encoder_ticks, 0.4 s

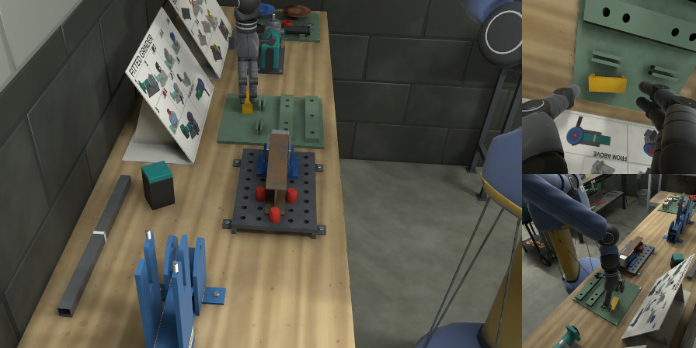R joints 22 121 -57 106 -52 19 29, 331 -883 75, 0 0 -100, 45 89 0, 100, tips 0 -62 177, 15 60 178, -15 61 178. Torso joints 604. Camera 1110 359 868, -45 -66 -61, -84 54 3
2293,3424,1396,3253,1460,2261,2374,100,0,-62,177,15,60,178,-15,61,178,604

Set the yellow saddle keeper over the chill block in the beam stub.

2293,3419,1390,3253,1465,2253,2374,101,0,-62,177,15,61,178,-15,61,178,604
